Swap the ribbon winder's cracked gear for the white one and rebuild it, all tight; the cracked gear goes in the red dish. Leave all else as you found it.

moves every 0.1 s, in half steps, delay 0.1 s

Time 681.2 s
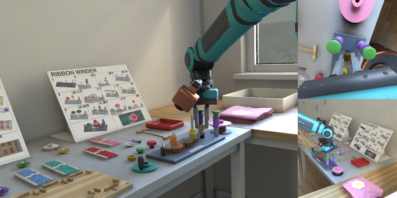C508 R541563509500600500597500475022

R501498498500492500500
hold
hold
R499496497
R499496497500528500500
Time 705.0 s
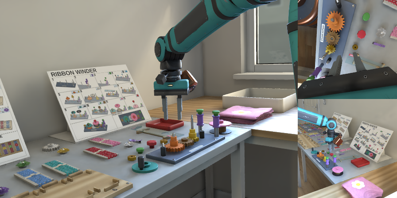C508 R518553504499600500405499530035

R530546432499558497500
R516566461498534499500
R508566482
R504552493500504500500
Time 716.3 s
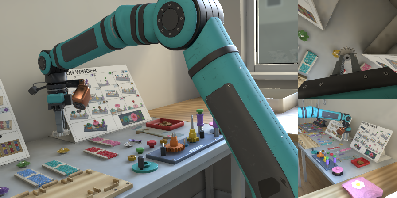C508 R427558509500600500486500599020

R656498471500468500500
R654498469501468498500
R654498469501468498500
R654498469501468498500
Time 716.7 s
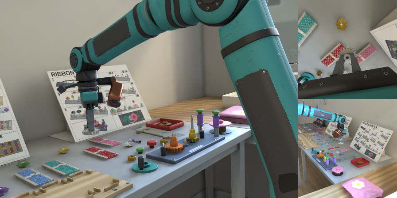C508 R451558504499600500469500595020

R654498469501468498500
R654498471501468498500
R654500471501468498500
R654500469501470498500
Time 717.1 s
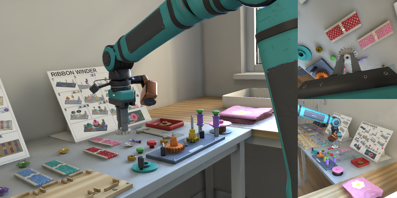C508 R482558498499600500448499586020

R654500469501470498500
R649498471501470498500
R641500473501470498500
R618504476501476498500
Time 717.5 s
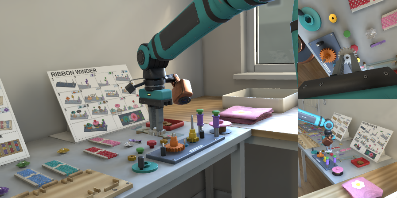C508 R506558493499600500435499576020

R592508481501482498500
R555512490501488498500
R526514496
R507510498
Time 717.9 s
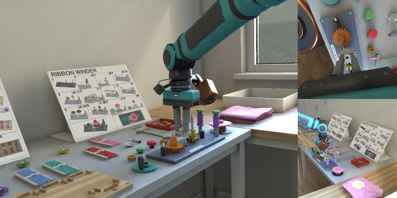C508 R524560490500600500425500566020

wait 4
R501498498
hold
R499498496
hold
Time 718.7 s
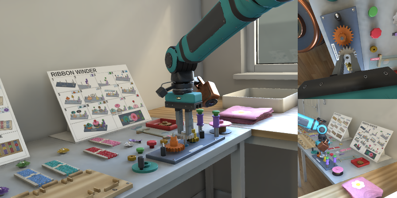C508 R524562490500600500425500566020

hold
R501498498
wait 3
R500500500
R500504500
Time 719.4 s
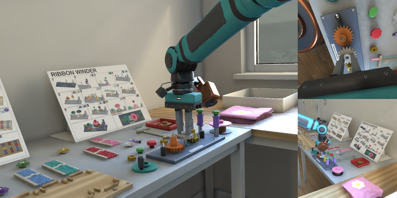C508 R524562490500600500425500566020

R501508498
R501510498
R501510498
R501510498
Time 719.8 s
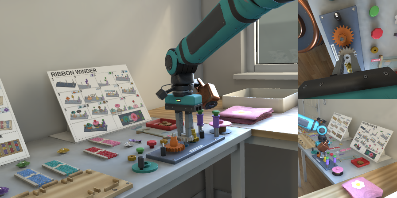C508 R524564490500600500425500566020

R501510498
R501510498
R501510498
R501510498
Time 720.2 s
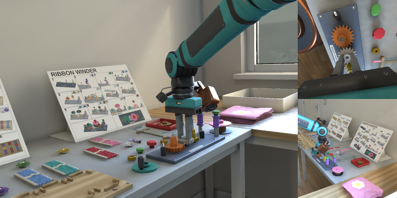C508 R524566490500600500425500566020

R501508498
hold
hold
hold
R501500498500500500515
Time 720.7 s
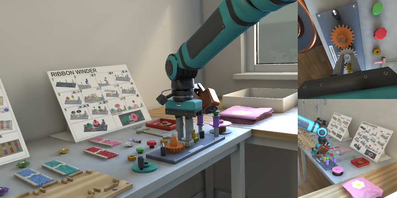C508 R524567490500600501425500566020

hold
hold
hold
R501490498
R501478498
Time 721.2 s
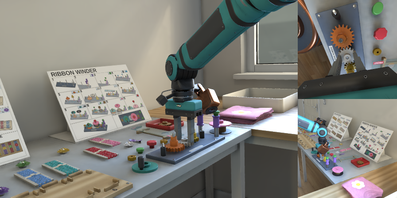C508 R524568490500600500425500566035

R501454498
R501426498
R500400500500498500500
R497386503500494500500
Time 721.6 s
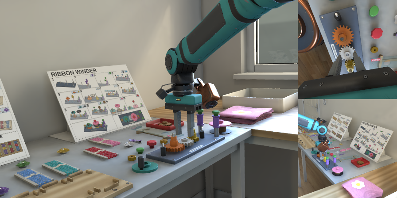C508 R524559490500600500425500566035

R490400518500482500500
R481432540500466500500
R469476566498444499535
R459516590498422499500
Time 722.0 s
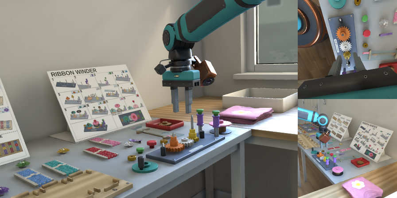C508 R522543494500600501417500555035

R453546605500406500500
R448560614500398500500
R447564617501396503500
R446564619501396503500
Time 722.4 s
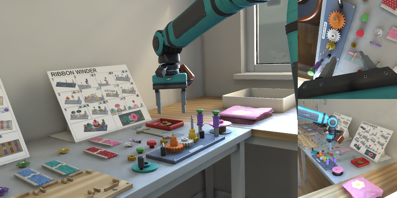C508 R515549511501600500400501510070

R450562612501402503500
R454558599502412501500
R463550577502430501500
R476538549502454501500
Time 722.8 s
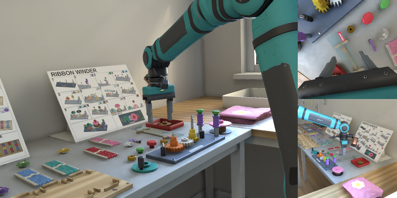C508 R505562533500600499416500445070

R488522526502476501500
R495510509502490501500
hold
hold
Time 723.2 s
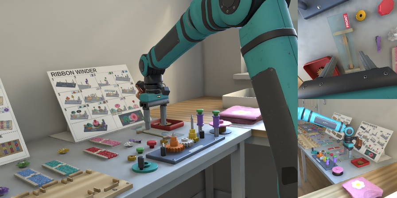C508 R503567538500600500426500433070

hold
R499510497
R499522497
R499530497
R501530498
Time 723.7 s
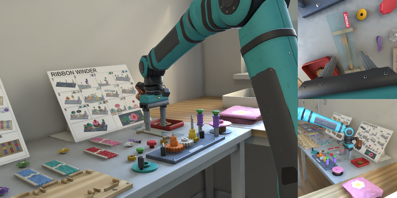C508 R502569538500600500426500433070

R501520498
hold
hold
hold
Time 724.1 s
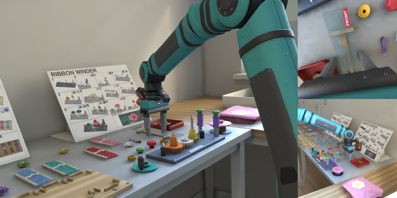C508 R502573538500600500426500433070

R501496498500500500460
R501496498500500500460
R499496497500500500460
R499496497500500500490
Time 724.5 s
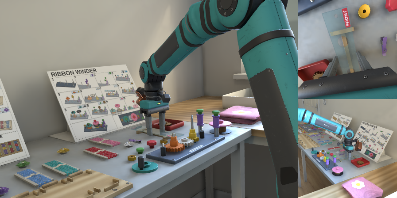C508 R503573538500600500426500433055

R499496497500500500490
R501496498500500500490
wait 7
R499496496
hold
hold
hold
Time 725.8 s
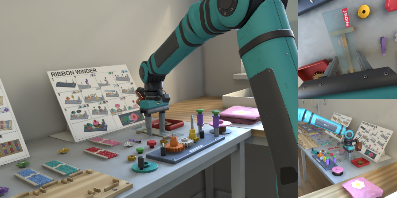C508 R502573538500600500426500433055

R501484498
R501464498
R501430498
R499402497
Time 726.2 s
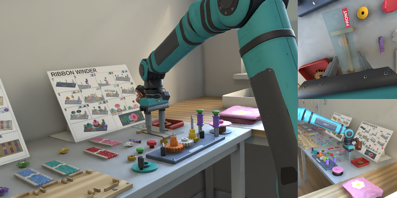C508 R502568538500600500426500433055

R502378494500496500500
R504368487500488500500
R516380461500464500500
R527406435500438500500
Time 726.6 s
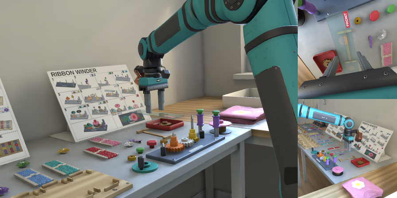C508 R503549537500600500429500430056

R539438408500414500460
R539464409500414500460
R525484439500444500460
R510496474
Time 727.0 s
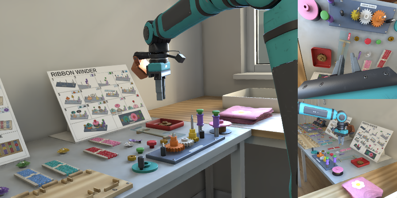C508 R509538522500600500470500405009

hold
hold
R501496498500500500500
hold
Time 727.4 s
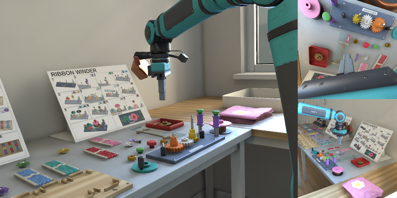C508 R510538521500600500475500403000

hold
R497506501500506500540
R495518509500512500540
R489538522500524500540
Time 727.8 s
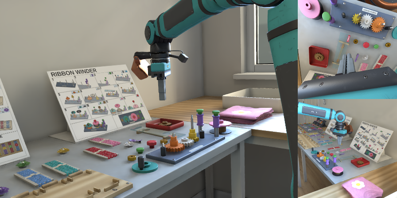C508 R510539522500600500473500404013

R485558535500534500540
R479582548500548500528
R474596555500556500500
R475594553502554501500
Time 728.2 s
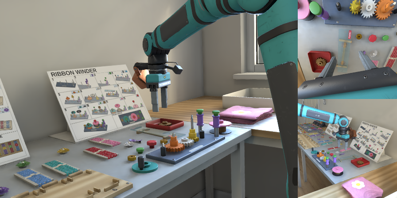C508 R507551528500600500452500412070

R480582544502544501500
R487558527502530501500
R493538515500518500500
R496518505
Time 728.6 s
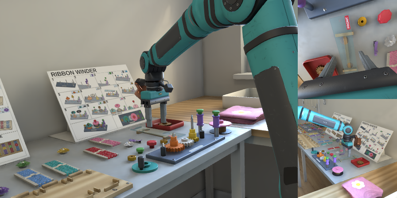C508 R503565536500600500430500428070

hold
hold
hold
R501510498
R499522496
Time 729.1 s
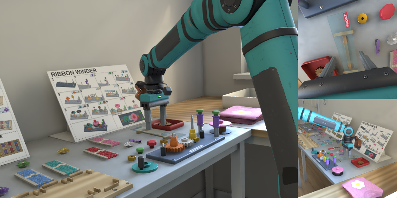C508 R503567537500600500430500429070

R499532496
R499530497
R501518498
R501508498
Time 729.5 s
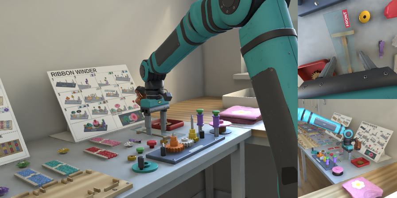C508 R503573537500600500430500429070

hold
hold
R501498498502500501460
R501498498502500501460
R501496498503500499460
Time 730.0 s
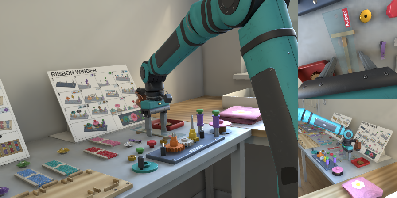C508 R503573537500600500430500429070

hold
R499496497500500500500
R499496497500500500460
R501498498500500500490
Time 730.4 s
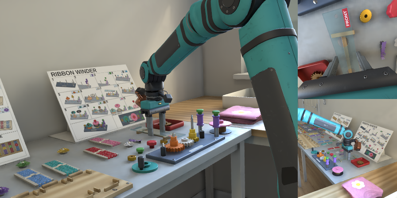C508 R503573537500600501430501429055

R501498498500500500490
R501498498500500500490
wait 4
R499484497
R499466497
R499430497
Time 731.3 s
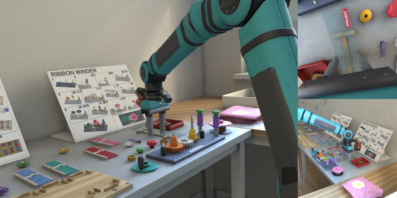C508 R503572537500600500430500429055

R501400496
R502374492500496500500
R507368485500488500500
R516382461500464500500
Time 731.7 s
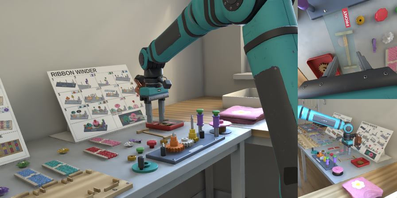C508 R503558536500600501430500428055

R527402433500438500500
R539434408500414500500
R545458395500400500500
R548476387498394499500
